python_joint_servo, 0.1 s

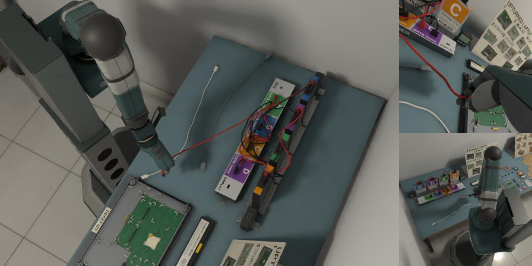R joints 100 45 141 -37 -5, 11 -351 90, -4 11 -99, -10 -99 -11, 0, tips 9 46 123, 20 41 122, 6 45 62. Torso joints 768. Base. Camera -199 -904 1431, 25 38 -89, 75 -66 -7
arm.servo_j([1.743, 0.783, 2.469, -0.652, -0.092])
arm.gripper.move(0.000)
arm.move_thumb(0.009, 0.046, 0.123)
arm.move_index(0.020, 0.041, 0.122)
arm.move_middle(0.006, 0.045, 0.062)
torso.move(0.768)
base.move(0.000, 0.000, 0.000)

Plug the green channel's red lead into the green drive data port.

arm.servo_j([1.747, 0.783, 2.469, -0.653, -0.095])
arm.move_thumb(0.015, 0.053, 0.121)
arm.move_index(0.020, 0.037, 0.120)
arm.move_middle(0.006, 0.045, 0.063)
